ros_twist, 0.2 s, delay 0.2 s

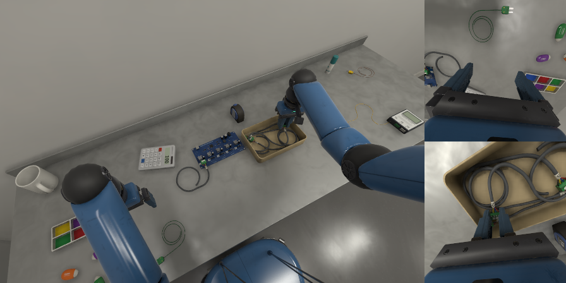R 551 -359 888, 0 0 -100, 28 96 0, 19. L 450 262 983, 0 0 -100, 0 100 0, 94. Base. Camera 233 92 1532, 50 -20 -84, -44 -90 -5

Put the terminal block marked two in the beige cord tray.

right_twist: {linear: {x: -0.002, y: 0.003, z: 0.000}, angular: {x: 0.00, y: 0.00, z: 0.00}}
right_gripper: {position: 0.037}
left_twist: {linear: {x: 0.000, y: 0.000, z: 0.000}, angular: {x: 0.00, y: 0.00, z: 0.00}}
left_gripper: {position: 0.094}
cmd_vel: {linear: {x: 0.000, y: 0.000}, angular: {z: 0.00}}
